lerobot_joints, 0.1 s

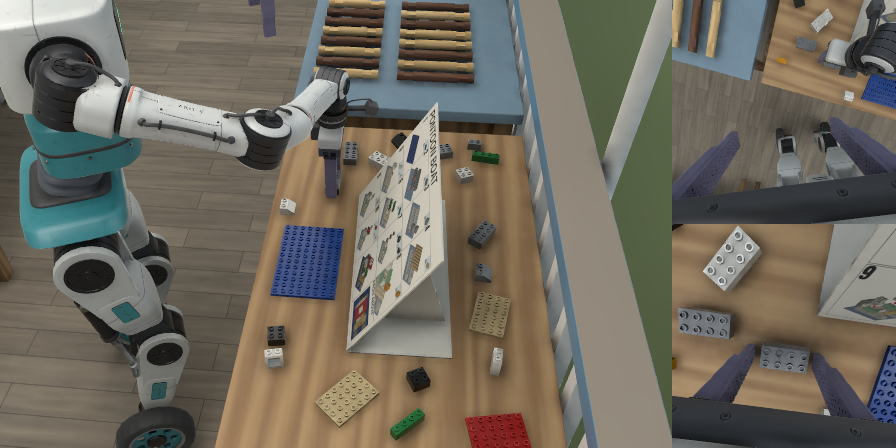R joints 68 15 -89 66 -107 78 -104, 525 -82 19, 0 0 -100, -39 -92 0, 81. L joints 110 29 -88 97 109 -99 71, 431 100 352, 0 0 -100, 0 -100 0, 128. Torso joints 395. Base. Camera 179 -1215 1067, 21 67 -71, 95 -31 -1
{"right_j1.pos": 68.5, "right_j2.pos": 15.3, "right_j3.pos": -89.0, "right_j4.pos": 66.5, "right_j5.pos": -107.4, "right_j6.pos": 77.5, "right_j7.pos": -104.2, "right_grip.pos": 63, "left_j1.pos": 110.1, "left_j2.pos": 28.6, "left_j3.pos": -87.9, "left_j4.pos": 97.2, "left_j5.pos": 109.2, "left_j6.pos": -99.2, "left_j7.pos": 70.6, "left_grip.pos": 100, "t1.pos": 394.9, "forward.pos": 0.0, "left.pos": 0.0, "turn_left.pos": 0.0}

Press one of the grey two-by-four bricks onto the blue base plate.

{"right_j1.pos": 68.5, "right_j2.pos": 15.3, "right_j3.pos": -89.0, "right_j4.pos": 66.5, "right_j5.pos": -107.4, "right_j6.pos": 77.5, "right_j7.pos": -104.2, "right_grip.pos": 41, "left_j1.pos": 110.1, "left_j2.pos": 28.6, "left_j3.pos": -87.9, "left_j4.pos": 97.2, "left_j5.pos": 109.2, "left_j6.pos": -99.2, "left_j7.pos": 70.6, "left_grip.pos": 100, "t1.pos": 394.8, "forward.pos": 0.0, "left.pos": 0.0, "turn_left.pos": 0.0}
